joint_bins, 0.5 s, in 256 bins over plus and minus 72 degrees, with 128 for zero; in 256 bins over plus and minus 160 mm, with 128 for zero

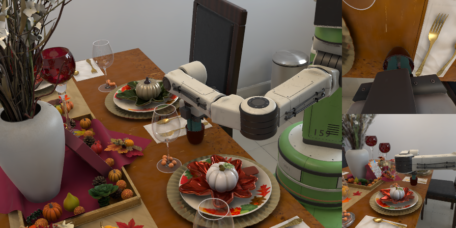R joints 21 88 91 104 -87 -89 -95, 453 -420 793, 0 0 -100, -50 -87 0, 12. Torso joints 237. Camera 1642 11 1628, -79 -34 -51, -36 93 -6

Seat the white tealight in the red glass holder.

128 136 121 130 122 124 126 71 128
